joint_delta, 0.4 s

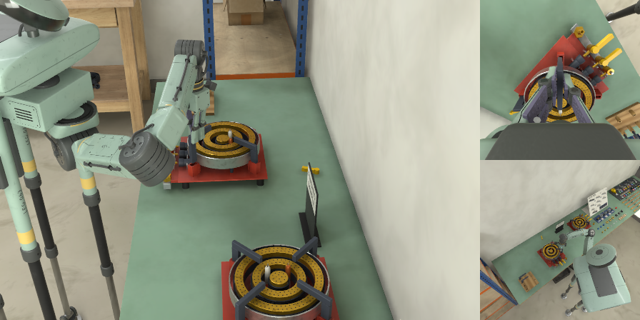R joints 27 107 -59 126 123 -103 -145, 466 211 165, 0 0 -100, -96 29 0, 10. Torso joints 619. Base. Camera 1183 -987 1005, -36 75 -56, 90 43 -1

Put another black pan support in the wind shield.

R494500496501496499500490 B500500500
